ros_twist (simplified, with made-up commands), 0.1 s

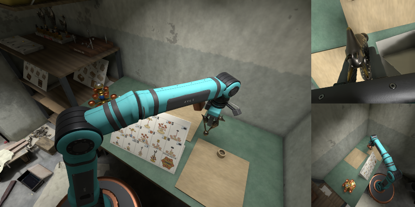R 467 -536 240, 0 0 -100, -95 32 0, 22. Camera -76 -372 805, 72 16 -67, 24 -97 2

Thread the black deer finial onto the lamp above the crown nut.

twist: {linear: {x: 0.046, y: 0.219, z: 0.070}, angular: {x: -0.02, y: 0.02, z: -0.04}}
gripper: {position: 0.010}
